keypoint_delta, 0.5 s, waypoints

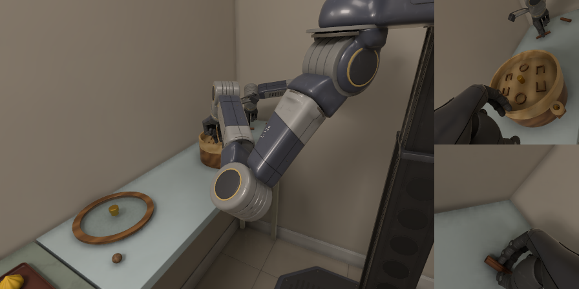R 141 433 1238, -1 100 0, 10 0 100, 8, tips 15 33 124, 24 56 125, 6 56 125, -10 40 64, -21 39 57. L -2 326 783, 2 100 9, 33 8 -94, 42, tips 15 -18 124, 24 -75 125, 6 -75 125, -10 -41 65, -22 -39 59. Base. Camera 448, -2 39 92, 100 5 0

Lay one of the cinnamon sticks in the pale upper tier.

R497479490502500510500499493t501512496i499495498m500494498r500500494l501501495 L474548387522498526526492517t500500500i500500500m501499500r500500500l500500500 B500500500
